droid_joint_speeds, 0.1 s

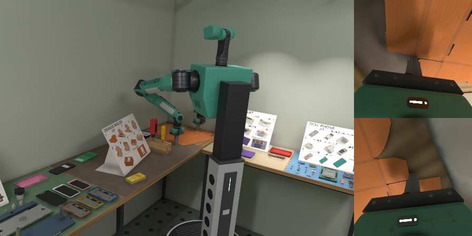R joints 73 25 -115 57 82 -45 25, 735 -252 14, 23 -2 -97, 27 -96 8, 0. L joints 76 20 -125 97 68 -54 106, 466 72 12, -1 0 -100, 29 -96 0, 0. Torso joints 842. Base. Camera -1492 965 801, 88 -40 -26, -39 -92 7

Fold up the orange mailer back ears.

[0.03, 0.08, -0.06, 0.22, -0.21, 0.00, 0.53, 1.00, 0.05, 0.07, -0.04, -0.07, 0.11, 0.05, -0.44, 0.95, 0.000, 0.000, 0.000, 0.00]
